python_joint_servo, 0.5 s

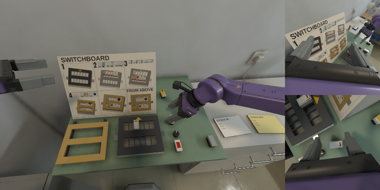R joints 134 66 44 129 98 56 -39, 424 -149 84, 14 48 -86, 96 -29 0, 63. L joints 157 105 51 123 111 66 -49, 456 280 310, 55 -78 -29, -81 -58 2, 94. Torso joints 741. Base. Camera 128 -5 554, 65 -4 -76, -6 -100 0
right.servo_j([2.340, 1.145, 0.774, 2.255, 1.704, 0.978, -0.675])
right.gripper.move(0.063)
left.servo_j([2.741, 1.833, 0.893, 2.140, 1.939, 1.146, -0.851])
left.gripper.move(0.094)
torso.move(0.741)
base.move(0.000, 0.000, 0.000)

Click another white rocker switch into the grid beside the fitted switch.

right.servo_j([2.346, 1.179, 0.741, 2.257, 1.667, 0.984, -0.675])
left.servo_j([2.741, 1.832, 0.894, 2.142, 1.937, 1.145, -0.847])
base.move(0.000, 0.000, -0.001)
